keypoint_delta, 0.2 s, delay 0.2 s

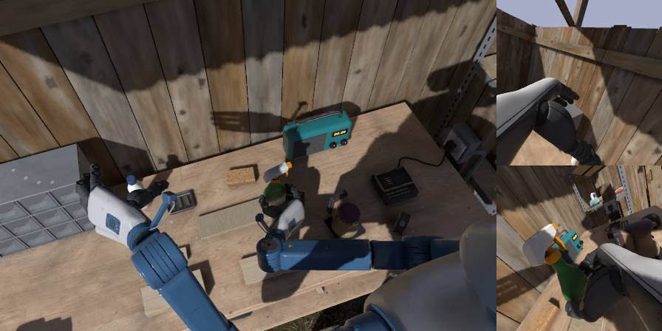R 39 1241 722, -34 44 83, 92 0 38, 73, tips 21 19 177, 29 113 178, 5 115 178, -18 109 173, -39 111 155. L -321 795 514, -3 52 85, 96 25 -12, 136, tips 21 15 175, 30 -148 177, 6 -149 178, -18 -150 173, -40 -147 146. Camera 2219, -4 83 56, 100 5 0

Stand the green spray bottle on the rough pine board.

R499510497517501509490501495t503532495i500482498m501489498r500497499l500500500 L500500500500500499500499499
